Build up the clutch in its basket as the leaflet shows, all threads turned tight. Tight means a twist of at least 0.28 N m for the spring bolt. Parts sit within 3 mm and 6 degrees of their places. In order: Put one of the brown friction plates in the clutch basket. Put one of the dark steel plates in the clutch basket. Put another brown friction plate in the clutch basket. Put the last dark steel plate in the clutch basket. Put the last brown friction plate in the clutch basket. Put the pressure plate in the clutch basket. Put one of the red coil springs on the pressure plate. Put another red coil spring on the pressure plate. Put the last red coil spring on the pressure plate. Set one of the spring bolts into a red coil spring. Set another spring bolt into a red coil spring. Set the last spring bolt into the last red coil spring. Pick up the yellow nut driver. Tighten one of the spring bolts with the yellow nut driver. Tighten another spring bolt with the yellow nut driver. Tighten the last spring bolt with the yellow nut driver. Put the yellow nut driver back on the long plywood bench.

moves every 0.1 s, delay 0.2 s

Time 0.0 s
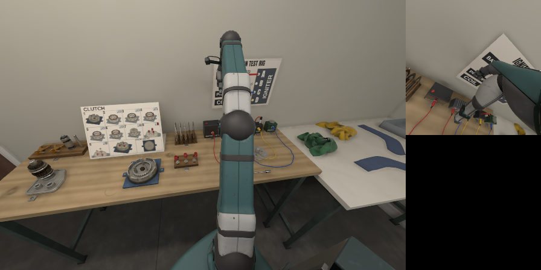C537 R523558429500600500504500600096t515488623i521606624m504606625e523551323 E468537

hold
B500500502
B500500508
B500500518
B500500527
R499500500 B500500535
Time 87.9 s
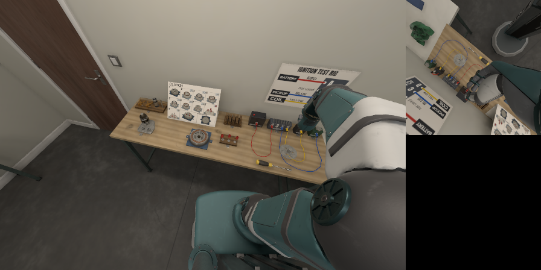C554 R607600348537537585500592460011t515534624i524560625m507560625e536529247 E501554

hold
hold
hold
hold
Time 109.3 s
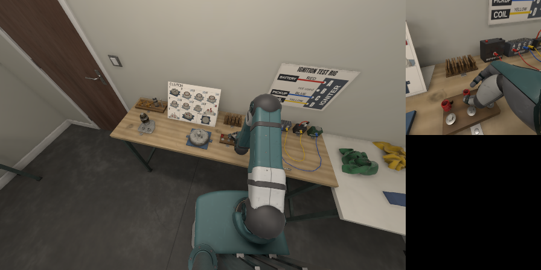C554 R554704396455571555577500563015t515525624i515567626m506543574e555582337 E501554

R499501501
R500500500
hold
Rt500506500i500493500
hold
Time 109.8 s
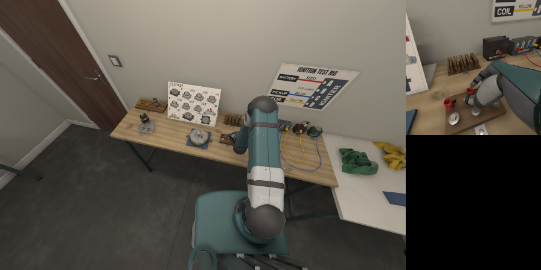C554 R552706397455571554577500564015t515525624i515567626m506543574e554584337 E501554

Rt500506500i500493500
Rt500504500i501493500
Rt501500500i500497499
Rt500504499i501493498m500500499
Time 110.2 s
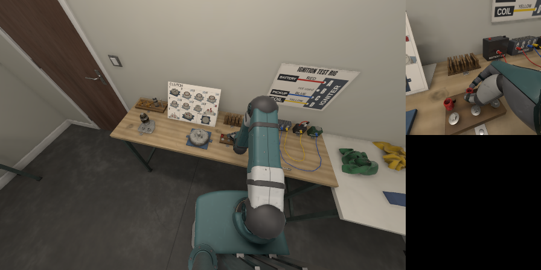C554 R553706397455571554577500564006t515531625i515561627m506543574e554583337 E501554

Rt501508497i502490496m500500497
Rt501511496i502489496
Rt501511497m500500497
Rm500500497
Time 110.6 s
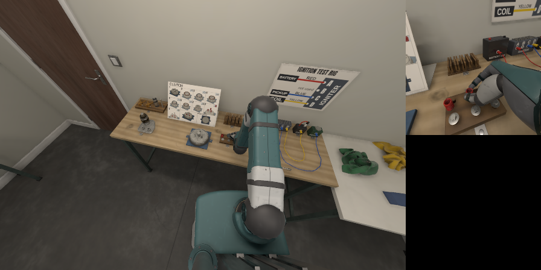C554 R553706397455571554577500564005t515531624i516559626m506544572e554584337 E501554

R500499500m500500497
R500493500t501510497m500500497
R499484500
R495474499500499500500m500500497
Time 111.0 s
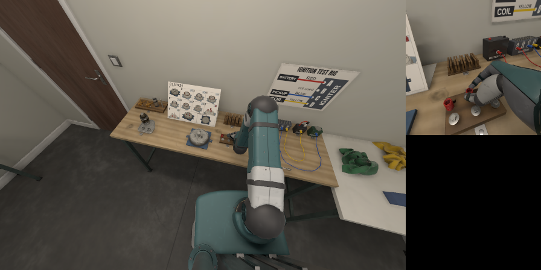C554 R553705397455571554577500564005t515532624i516559625m506544568e554582337 E501554

R489468499500498500500
R475474497500495500500m500500497
R461484496500492500500
R453491495500490500500
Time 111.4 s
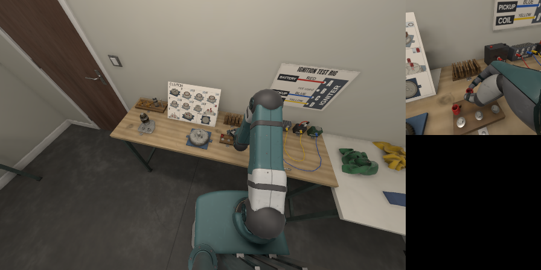C554 R547693397453571553574500567005t515532624i516559625m506544565e551572332 E501554

R451493495500489500500m500501498
R450494494500489500500
R450493494500489500500
R450493495500490500500
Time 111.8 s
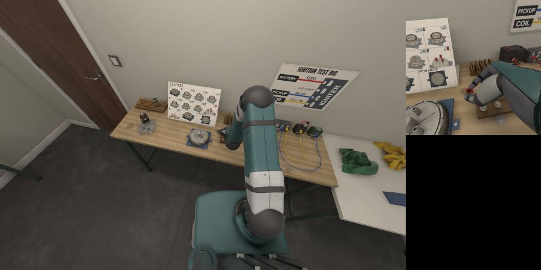C554 R527690394446571545564500577005t515532624i516559625m506545563e540568330 E501554

R451494495500490501500
R453495495500491501500
R459498495500492500500
R474504497500495500500
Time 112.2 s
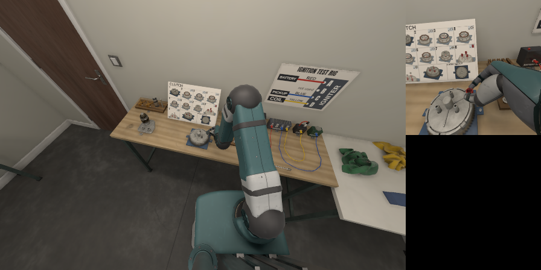C554 R506687392439571536552500586005t515532624i516559625m506545563e530567328 E501554

R489509498500498500500
R497508500
R499504500
hold
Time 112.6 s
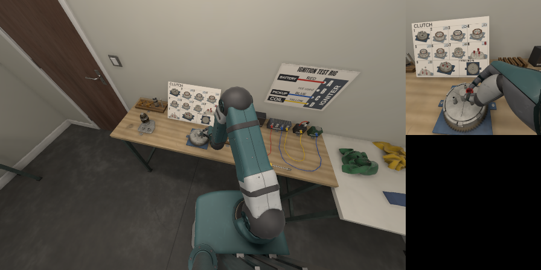C554 R500690391438571533547500588005t515532624i516559625m506545563e526569328 E501554

R500500499500500500500
hold
hold
hold
R502504501
